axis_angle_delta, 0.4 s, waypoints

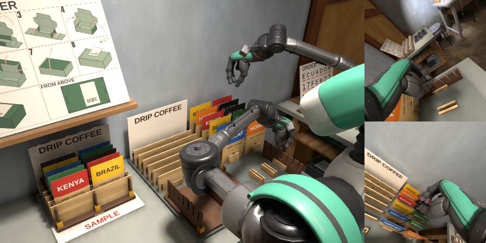R 589 -155 316, 14 0 -99, 99 -1 14, 9, tips 15 35 124, 24 59 126, 6 59 126, -10 40 66, -21 40 59. L 430 -260 107, -1 -13 -99, 0 99 -13, 10, tips 15 -35 124, 23 -59 125, 7 -59 125, -10 -40 66, -21 -39 59. Base. Camera -143 596 784, 69 -50 -52, -58 -81 2

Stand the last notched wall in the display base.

right position: 0.0 0.0 0.0; thumb: 0.0 0.0 0.0; index: 0.0 0.0 0.0; middle: 0.0 0.0 0.0; ring: 0.0 0.0 0.0; little: 0.0 0.0 0.0
left position: 0.1 0.0 -3.1; rotation: -0.02 -0.70 0.71 0.7; gripper: 1.0; thumb: 0.0 0.0 0.0; index: 0.0 0.0 0.0; middle: 0.0 0.0 0.0; ring: 0.0 0.0 0.0; little: 0.0 0.0 -0.1
base: 0.0 0.0 0.0
